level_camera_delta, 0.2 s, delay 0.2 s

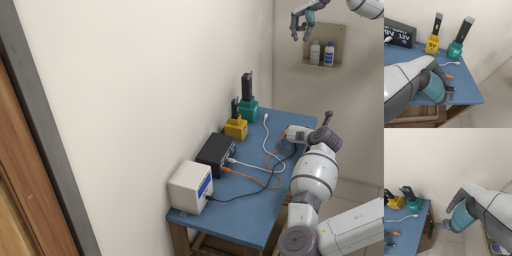R 379 937 1801, -13 91 -40, -77 16 62, 10, tips 22 37 153, 23 79 155, 9 55 92. L 331 1199 1469, 28 63 73, 95 -6 -31, 10, tips 22 -37 153, 23 -79 155, 8 -55 93. Base. Camera 1233, -6 61 79, 100 10 0

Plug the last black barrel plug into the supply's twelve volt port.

R500500500500500500501t500500500i500500500m500500499 L494522519501500499500t500500500i500500500m500500500
